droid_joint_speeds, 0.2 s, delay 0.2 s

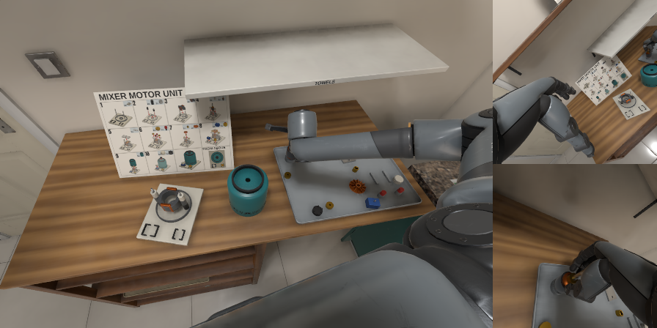R joints 41 75 -75 107 27 -64 108, 561 -362 990, -1 0 -100, 76 -66 0, 26, tips 17 25 123, 25 68 125, 6 68 125, -13 40 67. L joints 15 88 44 124 110 -103 25, 390 328 1487, 0 1 -100, -94 34 0, 96, tips 17 13 122, 29 -106 123, 6 -107 125, -18 -107 121. Torso joints 845. Base. Head -20 54. Camera 119 -25 1591, 56 -20 -80, -34 -94 0

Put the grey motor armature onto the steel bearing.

[0.00, 0.00, 0.00, -0.01, 0.00, 0.00, 0.00, 0.84, 0.000, 0.025, 0.000, -0.004, -0.030, 0.000, 0.000, -0.030, 0.000, 0.000, 0.000, 0.000, 0.00, 0.00, -0.01, 0.00, 0.00, 0.00, 0.00, 0.00, 0.000, 0.000, 0.000, 0.000, 0.000, 0.000, 0.000, 0.000, 0.000, 0.000, 0.000, 0.000, 0.000, 0.000, 0.000, 0.00, 0.00, 0.00]
